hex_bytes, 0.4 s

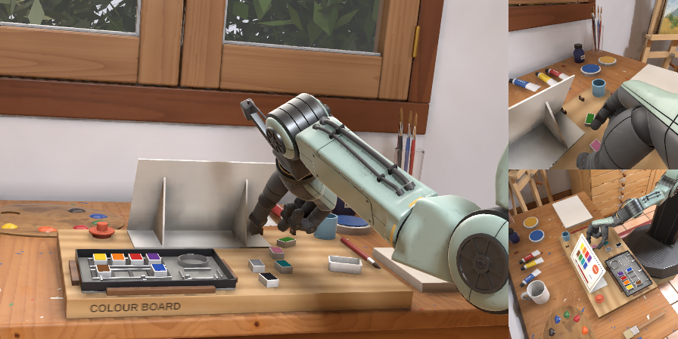R 57 315 1147, -41 83 39, 74 5 67, 26, tips 19 26 149, 20 87 150, 8 53 90, -14 48 80. Base. Camera 397, 2 20 98, 100 -9 0

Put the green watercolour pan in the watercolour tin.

7F3B077D38538016B9C75800800800800800800800800800800800800800800800
